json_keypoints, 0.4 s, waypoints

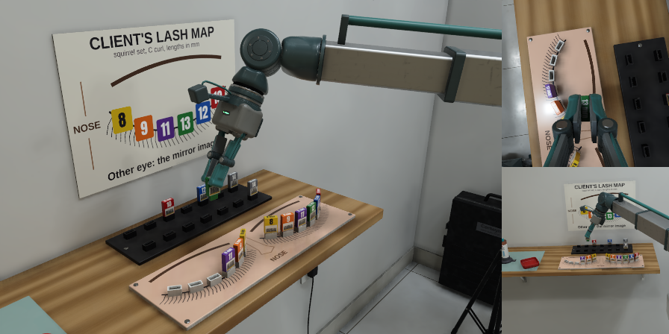R 757 562 152, 6 49 -87, 99 -12 0, 8. Camera 215 1049 461, 63 -68 -37, -73 -68 -1
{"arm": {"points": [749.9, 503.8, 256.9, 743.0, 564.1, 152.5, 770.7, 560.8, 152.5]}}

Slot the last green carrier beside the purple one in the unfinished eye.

{"arm": {"points": [688.5, 564.3, 194.7, 685.9, 624.2, 90.3, 705.8, 621.7, 90.3]}}
